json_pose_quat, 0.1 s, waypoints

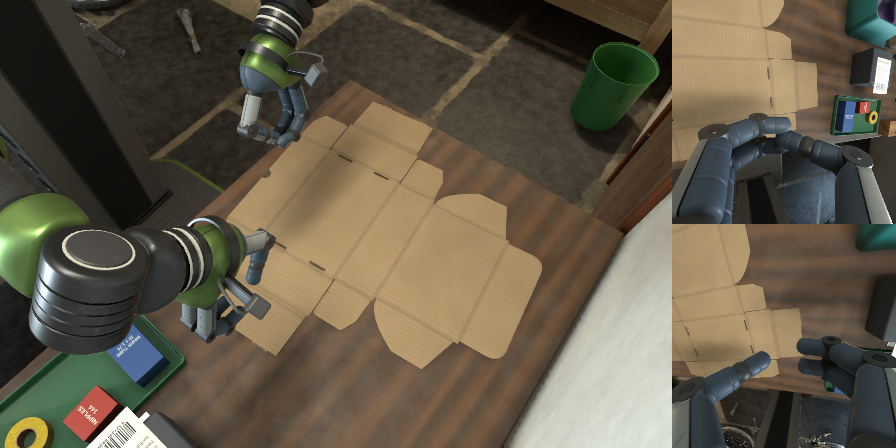R 648 -161 198, 7 18 -98, 1 -98 -18, 25, tips 0 -22 130, 12 21 130, -12 21 130. L 539 34 208, 26 -37 -89, -11 -93 35, 0, tips 0 1 125, 12 -2 128, -12 -2 128. Base. Camera 868 -285 745, -30 42 -86, 81 58 1
{"right": {"position": [0.648, -0.161, 0.198], "rotation": [0.092, -0.995, -0.001, -0.037], "gripper": 0.025, "thumb": [0.000, -0.022, 0.130], "index": [0.012, 0.021, 0.130], "middle": [-0.012, 0.021, 0.130]}, "left": {"position": [0.539, 0.034, 0.208], "rotation": [0.187, 0.972, -0.029, 0.138], "gripper": 0.000, "thumb": [0.000, 0.001, 0.125], "index": [0.012, -0.002, 0.128], "middle": [-0.012, -0.002, 0.128]}, "base": [0.000, 0.000, 0.000]}

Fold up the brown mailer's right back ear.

{"right": {"position": [0.652, -0.156, 0.195], "rotation": [0.089, -0.995, -0.002, -0.035], "index": [0.012, 0.019, 0.130], "middle": [-0.012, 0.019, 0.130]}, "left": {"position": [0.542, 0.039, 0.204], "rotation": [0.186, 0.973, -0.029, 0.136], "thumb": [0.000, -0.008, 0.118], "index": [0.012, 0.006, 0.123], "middle": [-0.012, 0.006, 0.123]}, "base": [0.017, 0.014, 0.022]}
